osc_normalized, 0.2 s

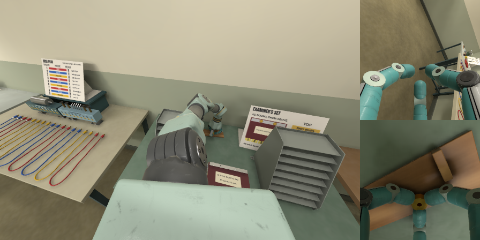R -188 -734 8, 0 0 -100, -49 87 0, 15, tips 0 -16 131, 13 7 131, -14 7 131. L 461 286 162, 94 0 -34, 34 0 94, 17, tips 0 17 147, 14 -9 147, -15 -8 147. Base. Head -86 42. Camera 27 -86 726, 5 -74 -67, -100 -7 0

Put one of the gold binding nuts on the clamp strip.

[-0.015, 0.051, 0.081, 0.003, 0.001, 0.250, 0.99, 0.000, 0.000, 0.000, 0.000, 0.000, 0.000, 0.000, 0.000, 0.000, 0.000, 0.000, 0.000, 0.000, 0.000, 0.000, 0.76, 0.000, 0.000, 0.000, 0.000, 0.000, 0.000, 0.000, 0.000, 0.000, 0.000, 0.000, 0.000, 0.000, 0.000]
